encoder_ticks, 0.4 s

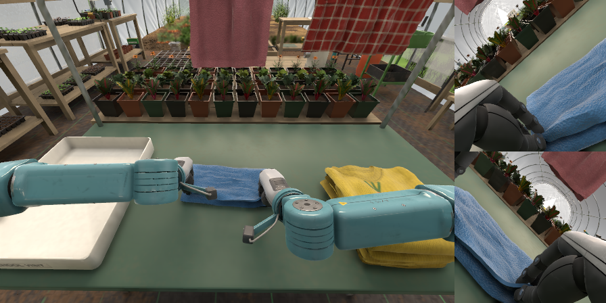R joints 87 37 -96 131 12 -91 93, 519 -97 38, 36 0 -93, 93 7 36, 0, tips 16 36 125, 22 50 126, 4 49 124. L joints 92 35 -92 120 33 -88 92, 546 105 37, 14 0 -99, -99 -7 -14, 0, tips 15 -37 125, 21 -52 126, 2 -49 126. Torso joints 188. Base. Head 0 40. Camera 206 0 450, 77 0 -64, 0 -100 0
3043,2465,953,3538,2179,1017,3102,0,16,36,125,22,50,126,4,49,124,3099,2441,1006,3412,2418,1049,3095,0,15,-37,125,21,-52,126,2,-49,126,188,0,0,2048,2048,2504

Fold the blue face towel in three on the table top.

3077,2468,1000,3503,2364,1053,3056,27,15,27,124,21,68,125,4,68,125,3103,2442,1015,3413,2444,1043,3088,27,15,-26,124,21,-67,125,5,-68,125,189,0,0,2048,2048,2504
